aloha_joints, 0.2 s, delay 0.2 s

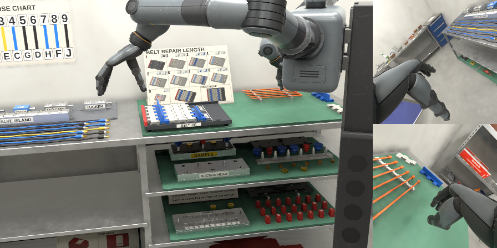R joints 63 123 -104 113 -100 80 -29, 214 -553 102, 1 0 -100, -83 -56 -1, 22, tips 17 27 123, 25 66 125, 6 66 125, -14 67 121. L joints 63 107 -59 105 -97 61 -135, 542 403 303, 0 0 -100, -92 -39 0, 96, tips 17 13 122, 29 -106 123, 6 -107 125, -18 -107 121. Torso joints 715. Base. Camera -87 1515 598, 35 -89 -31, -93 -35 -3
[1.108, 1.874, -1.035, 1.832, -1.699, 1.068, -2.359, 1.00, 0.017, 0.013, 0.122, 0.029, -0.106, 0.123, 0.006, -0.107, 0.125, -0.018, -0.107, 0.121, 1.094, 2.149, -1.808, 1.975, -1.747, 1.404, -0.500, 0.23, 0.017, 0.027, 0.123, 0.025, 0.066, 0.125, 0.006, 0.066, 0.125, -0.014, 0.067, 0.121, 0.715, 0.000, 0.000, 0.000]

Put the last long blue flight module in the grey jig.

[1.108, 1.874, -1.035, 1.832, -1.699, 1.069, -2.359, 1.00, 0.017, 0.013, 0.122, 0.029, -0.106, 0.123, 0.006, -0.107, 0.125, -0.018, -0.107, 0.121, 1.039, 2.278, -1.907, 1.850, -1.774, 1.221, -0.736, 0.23, 0.017, 0.027, 0.123, 0.025, 0.066, 0.125, 0.006, 0.066, 0.125, -0.014, 0.067, 0.121, 0.715, 0.000, 0.000, 0.000]
